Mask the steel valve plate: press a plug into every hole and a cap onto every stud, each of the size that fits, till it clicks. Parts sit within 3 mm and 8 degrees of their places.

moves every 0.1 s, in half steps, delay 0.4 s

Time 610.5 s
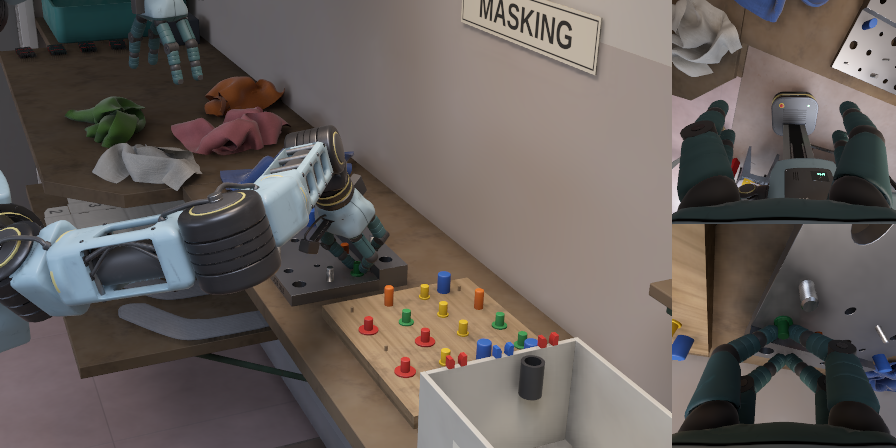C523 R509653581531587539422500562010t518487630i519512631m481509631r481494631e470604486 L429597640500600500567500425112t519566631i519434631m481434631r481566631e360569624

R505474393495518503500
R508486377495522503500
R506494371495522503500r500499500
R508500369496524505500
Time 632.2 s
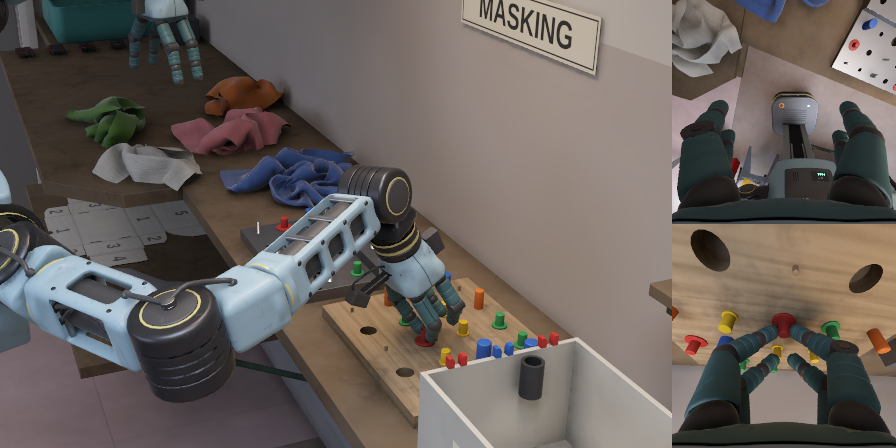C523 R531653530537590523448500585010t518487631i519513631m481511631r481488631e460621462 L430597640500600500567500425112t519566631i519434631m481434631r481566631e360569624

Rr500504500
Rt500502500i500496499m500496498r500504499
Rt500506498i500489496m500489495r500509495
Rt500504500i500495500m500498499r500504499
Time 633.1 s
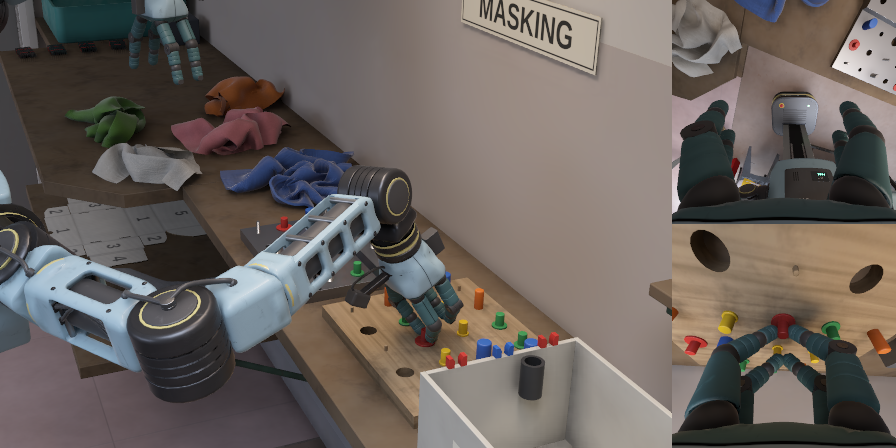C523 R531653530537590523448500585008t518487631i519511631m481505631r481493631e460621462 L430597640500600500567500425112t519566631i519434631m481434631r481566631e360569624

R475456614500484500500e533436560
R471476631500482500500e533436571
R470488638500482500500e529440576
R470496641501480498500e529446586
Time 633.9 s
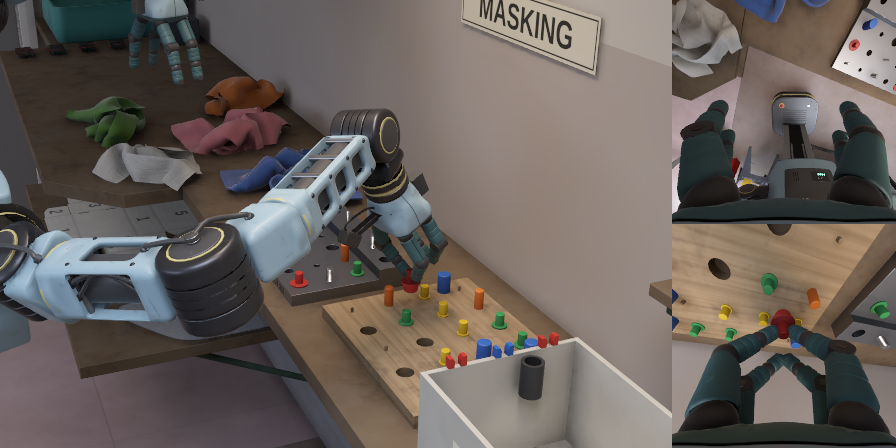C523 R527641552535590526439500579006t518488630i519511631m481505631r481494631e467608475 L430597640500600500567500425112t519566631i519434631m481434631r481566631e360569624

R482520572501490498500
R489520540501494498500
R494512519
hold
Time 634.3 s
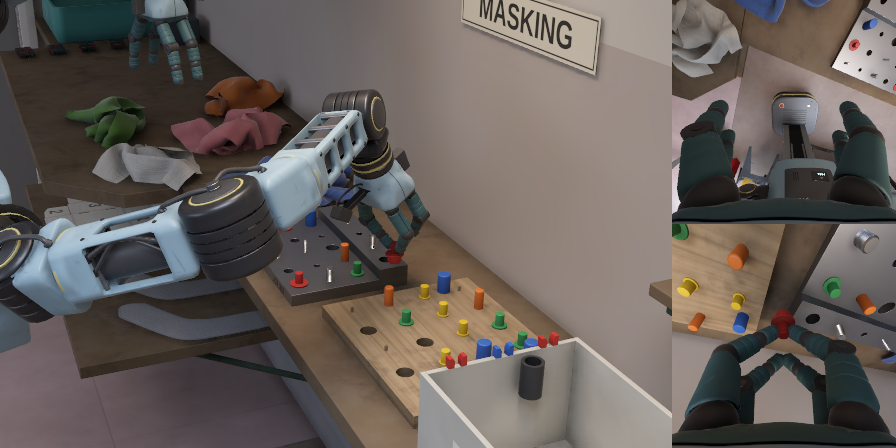C523 R522642577531590530430500572006t518488630i519511631m481505631r481494631e471600494 L430597640500600500567500425112t519566631i519434631m481434631r481566631e360569624

hold
hold
R497502500t500511495i500481490m500479488r500520488
R497506500t500519490i500470481m500469478r500531479
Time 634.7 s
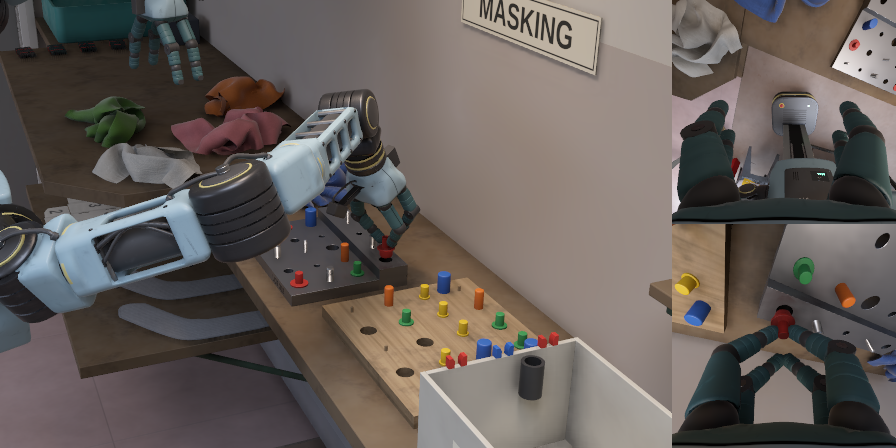C523 R520645585530590531428500569006t518488630i519511631m481505631r481494631e472601498 L430597640500600500567500425112t519566631i519434631m481434631r481566631e360569624

R497510500t500523487i500465475m500464471r500536472
R497514500t500523487i500465475m500464471r500536472
R497516500
R498520499m500464471
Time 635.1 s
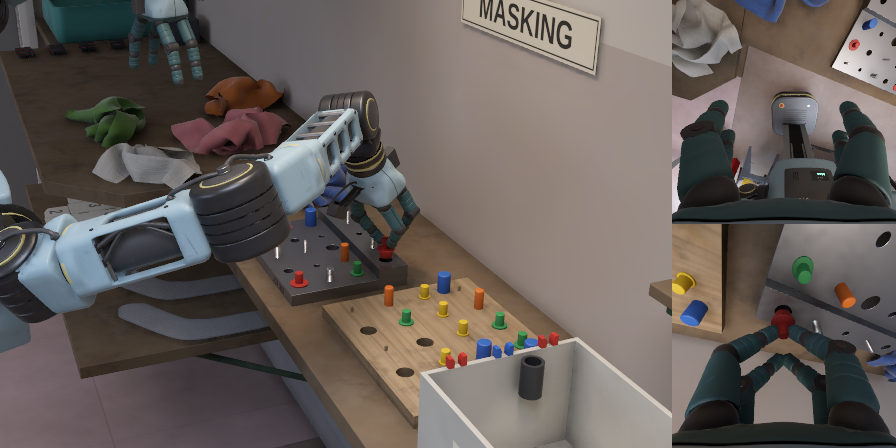C523 R520645585530590532428500569006t518489630i519511630m481504631r481494631e472601498 L430597640500600500567500425112t519566631i519434631m481434631r481566631e360569624

R498530499
R499540502
R499534502
R500530500
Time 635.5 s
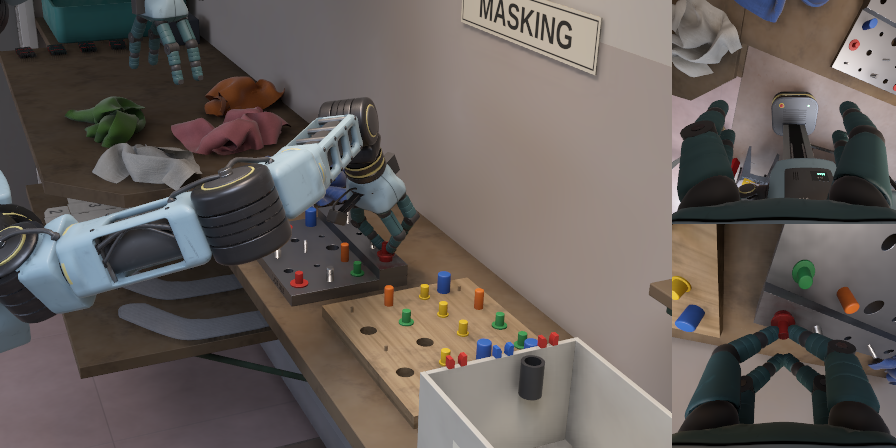C523 R520648585530590532428500569005t518489629i519510630m481504631r481494631e472602497 L430597640500600500567500425112t519566631i519434631m481434631r481566631e360569624

R500512500
R500494497
R498490499
hold
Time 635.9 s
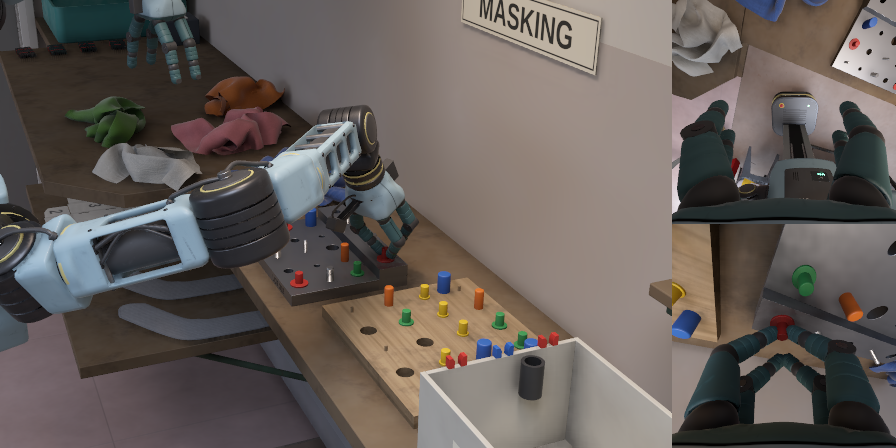C523 R520650585531589532428500569005t518488629i519509629m481504631r481494631e473603497 L429596640500600500567500425112t519566631i519434631m481434631r481566631e360569624

hold
hold
hold
hold
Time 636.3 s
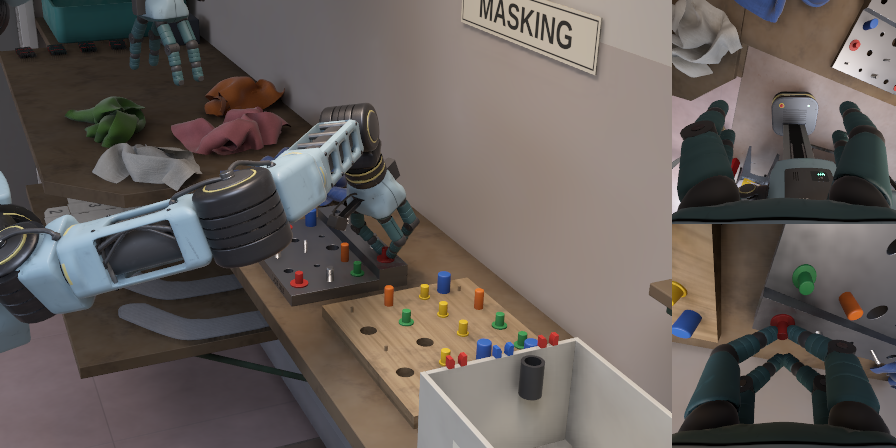C523 R520649585530590531428500569005t518488629i519509630m481504631r481494631e473602498 L430597641500600500567500425112t519566631i519434631m481434631r481566631e360569624

R498496499t500512495i500481490m500479488r500520489
R498498499t499500500i500499500m500499500r500499500
Rt500498500i500502500m500502500r500498500
R498494499t500496500i500504500m500504500r500496500
R500482494500502500500t500493500i500506499m500511499r500490499e497492500
R503470484500506500500t500493501i500507500m500512500e495486496
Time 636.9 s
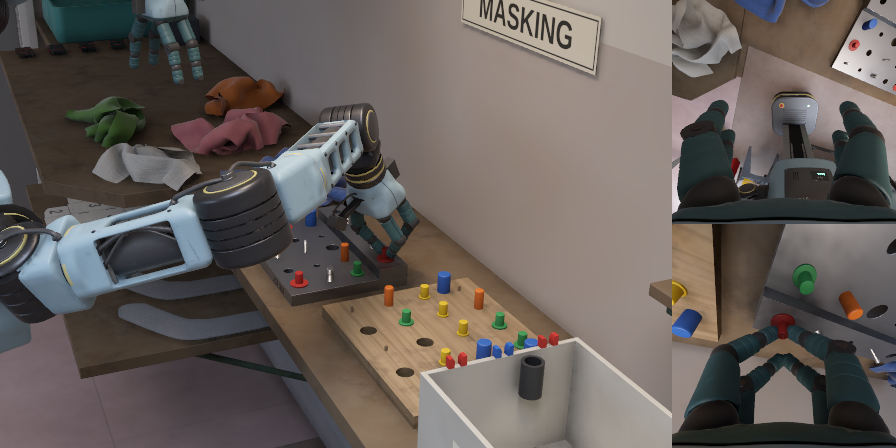C523 R520649585530590532428500569006t518488629i519510630m481504631r481494631e473602497 L430597640500600500567500425112t519566631i519434631m481434631r481566631e360569624

R517470456500516500500t500497501m500510500r500492500e493490478
R530478426500528500500t500501501i500502501
R543488402500538500500
R548494390500542500500t501501500
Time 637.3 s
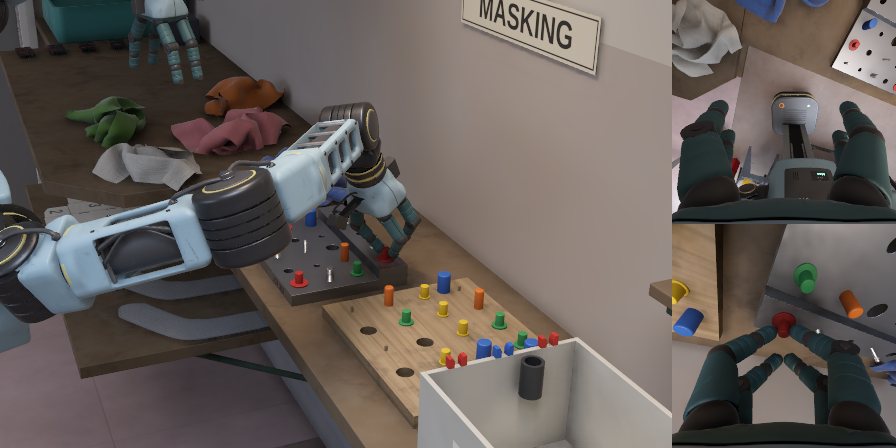C523 R520648584531590532428500569017t518482630i519515630m481511631r481487631e472601497 L430597640500600500567500425112t519566631i519434631m481434631r481566631e360569624

R550498384500546500500
R550498382498546499500
R550498382498546499500
R550498382497546500500
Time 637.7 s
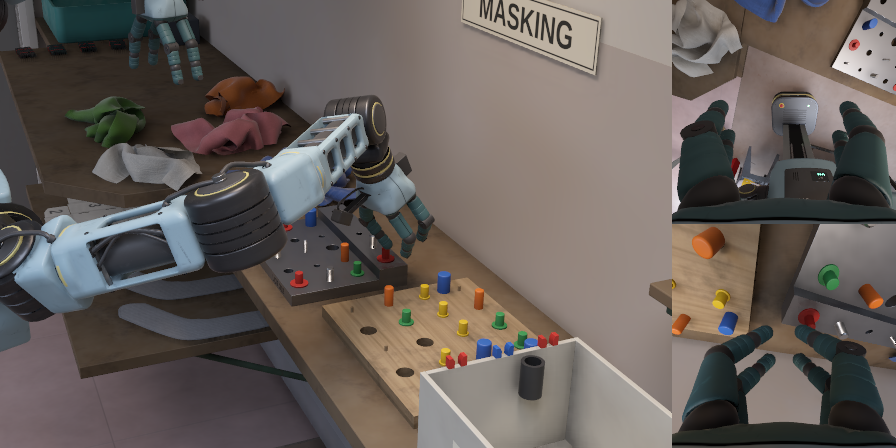C523 R525644575534590528437500578021t518482631i519519631m481518631r481482631e471601491 L429597640500600500567500425112t519566631i519434631m481434631r481566631e360569624

R550498382497546500500
R548498383497546500500
R548498383498548499500
R548498380498548499500
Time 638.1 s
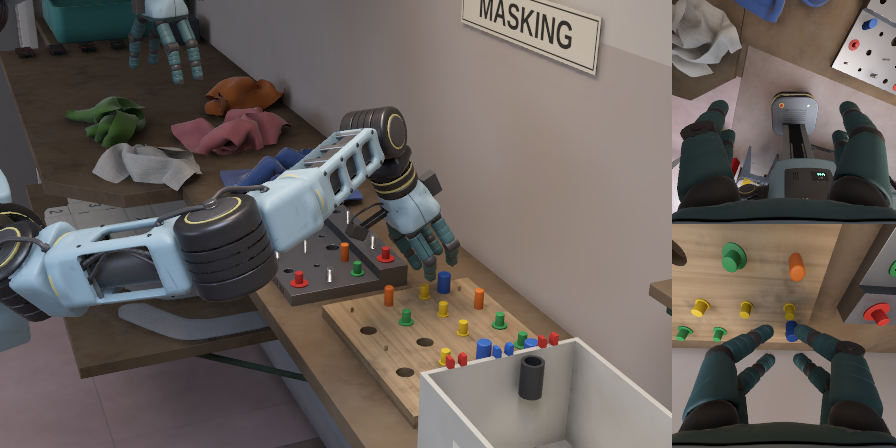C523 R534644555540590519459499591021t519482631i519519631m481518631r481482631e469605482 L430597640500600500567500425112t519566631i519434631m481434631r481566631e360569624

R548498380498548499500
R548500383498546499500
R545504391498544499500
R540510402498538499500
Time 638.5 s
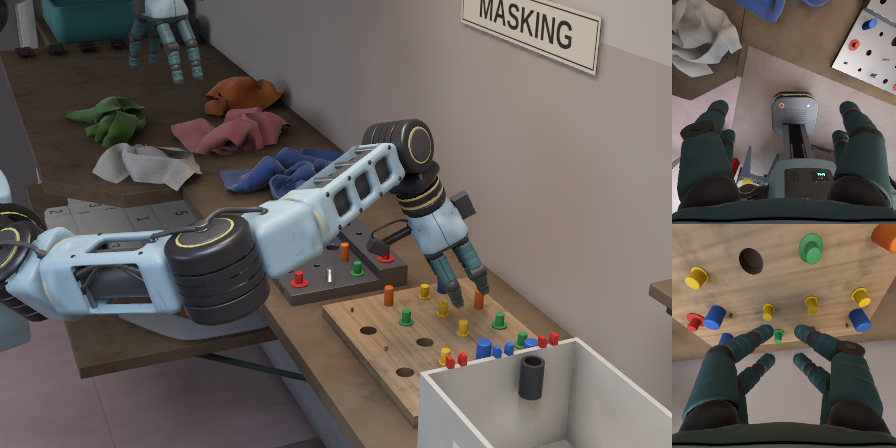C523 R544644533543590506487500599021t519482631i519519631m481519631r481482631e467609475 L430597640500600500567500425112t519566631i519434631m481434631r481566631e360569624

R529518427498528499500
R517522453498518499500
R506516478
R499508492
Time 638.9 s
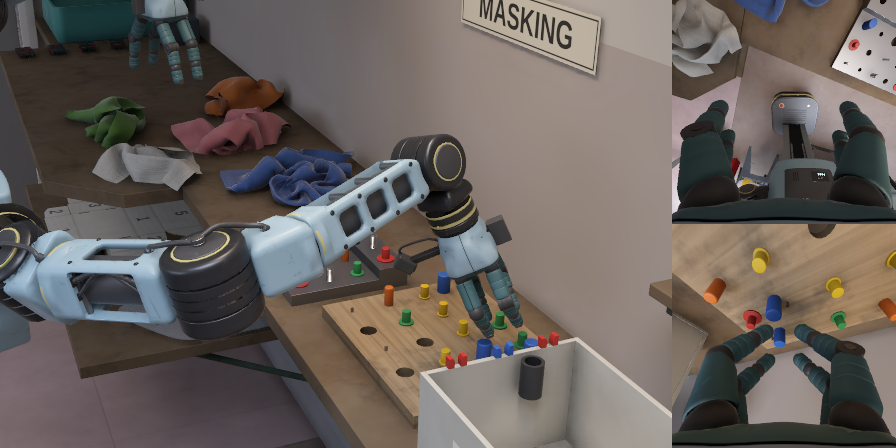C523 R552645514543590495513500599021t519482631i519518631m481519631r481482631e467611474 L430597640500600500567500425112t519566631i519434631m481434631r481566631e360569624

hold
hold
hold
R499512502t500504500i500495500m500494499r500505500
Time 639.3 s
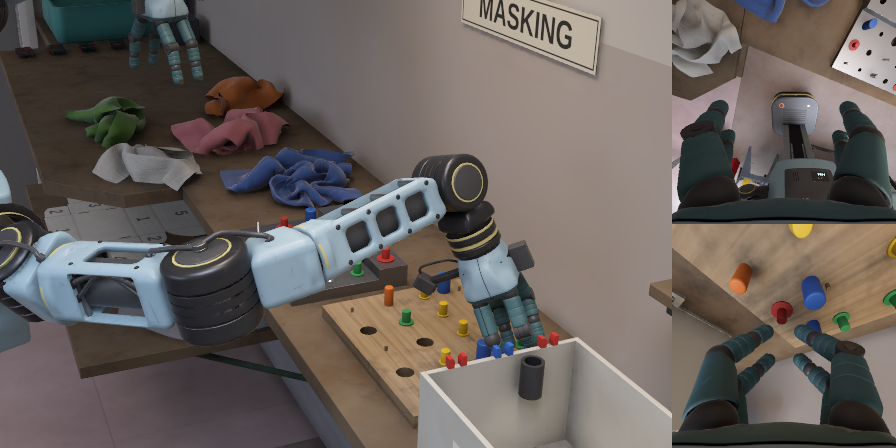C523 R555648506543590490523500597021t519482631i519519631m481519631r481482631e466612473 L430597640500600500567500425112t519566631i519434631m481434631r481566631e359569624

R499524502
R497526500t500504500i500495500m500495500r500505500
R497520500t500504500i500495500m500495500r500505500
Rt500504500i500495500m500496500r500505500
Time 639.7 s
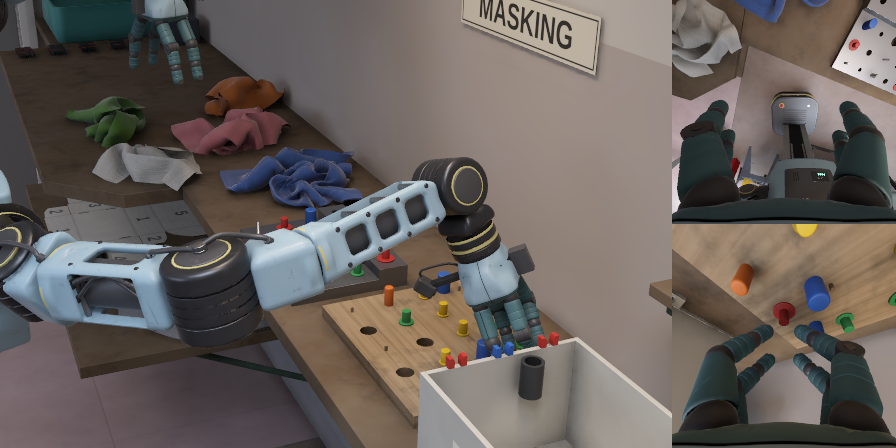C523 R555649506543590490523500597019t519482631i519518631m481518631r481482631e466612473 L430597640500600500567500425112t519566631i519434631m481434631r481566631e360569624

Rt500504500i500495500m500495500r500505500
Rt500499500i500501500m500495500r500505500
Ri500501499r500505500
Rm500495500r500505500
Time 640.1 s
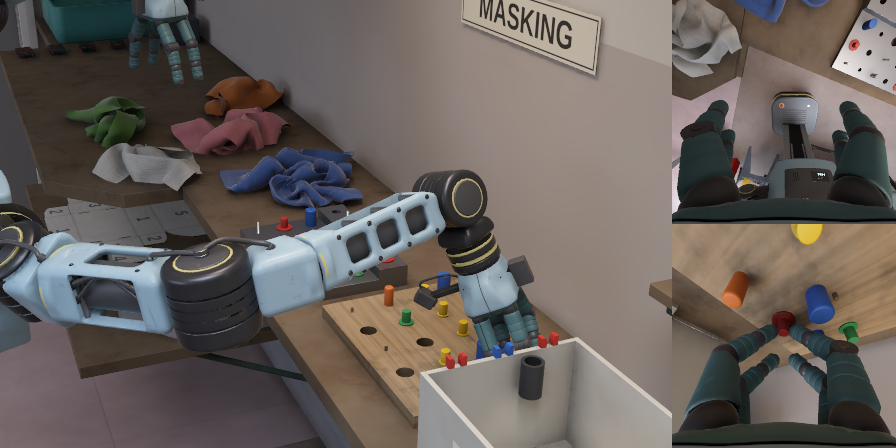C523 R555653506543590490523500597009t519487631i519513631m481511631r481488631e466614473 L430597640500600500567500425112t519566631i519434631m481434631r481566631e360569624

Rt500505499i500492498m500496498r500504498
Rt500509497i500486495m500490495r500510495
Rt500512495i500481492m500485491r500514491
Ri500483492m500486492r500514492
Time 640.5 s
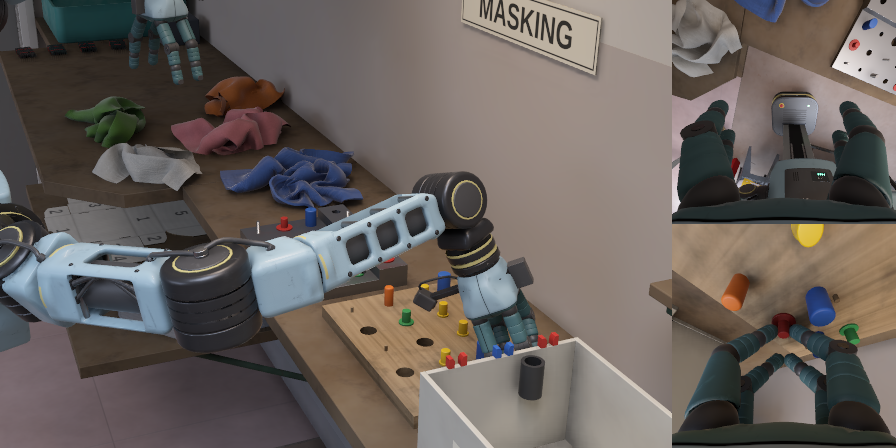C523 R555653506543590490523500597011t519486631i519513631m481507631r481493631e466614473 L430597640500600500567500425112t519566631i519434631m481434631r481566631e360569624

hold
R497486500
R497468500i500483492
R492444509500498500500
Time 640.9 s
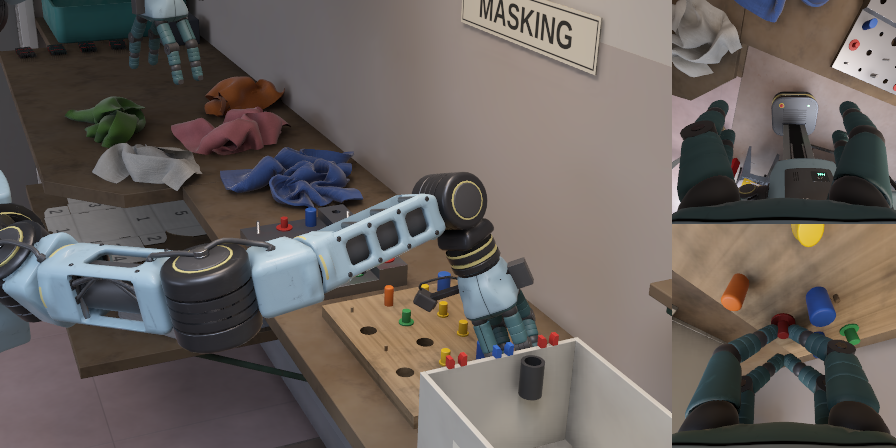C523 R555653506543590490523500597006t519488630i519511631m481505630r481494630e466614473 L430597640500600500567500425112t519566631i519434631m481434631r481566631e360569624

R483420525500492500500e501470514
R468416552500482500500
R455430580500472500500
R443454602500464500500
